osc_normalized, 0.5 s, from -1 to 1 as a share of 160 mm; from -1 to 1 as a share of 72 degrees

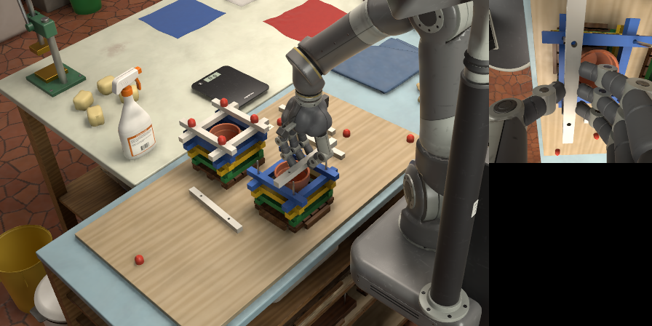R 422 -15 207, 7 0 -100, 100 -1 7, 12, tips 0 -18 174, 30 18 177, 0 18 177, -30 18 178. Base. Camera -416 905 1244, 58 -50 -64, -70 -71 -9

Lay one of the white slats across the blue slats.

[-0.045, -0.013, -0.055, 0.000, 0.000, 0.000, 1.00, 0.000, -0.004, 0.007, 0.000, 0.000, 0.000, 0.000, 0.000, 0.000, 0.000, 0.000, 0.000, 0.000, 0.000, 0.000]
